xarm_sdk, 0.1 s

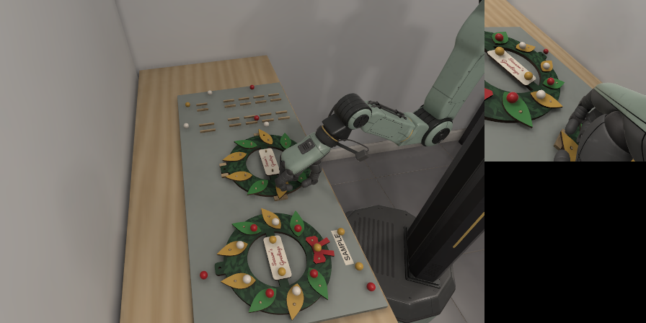R 458 312 924, 5 3 -100, 83 55 6, 15, tips 23 32 129, 23 79 130, 8 53 90, -14 48 79. Base. Camera 410 901 1636, 23 -65 -72, -95 -30 -3
arm.set_servo_cartesian([457.5, 312.2, 924.3, 176.7, 0.2, 123.3])
arm.set_gripper_position(107)
arm.move_thumb(22.7, 32.3, 129.3)
arm.move_index(23.5, 79.3, 130.4)
arm.move_middle(8.0, 52.6, 89.5)
arm.move_ring(-13.6, 48.3, 79.5)
base.move(0.0, 0.0, 0.0)

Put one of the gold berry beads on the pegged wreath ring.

arm.set_servo_cartesian([411.6, 331.8, 923.2, 177.7, 0.1, 121.8])
arm.set_gripper_position(101)
arm.move_thumb(22.6, 32.7, 128.8)
arm.move_middle(8.0, 52.6, 89.1)
arm.move_ring(-13.6, 48.4, 79.1)
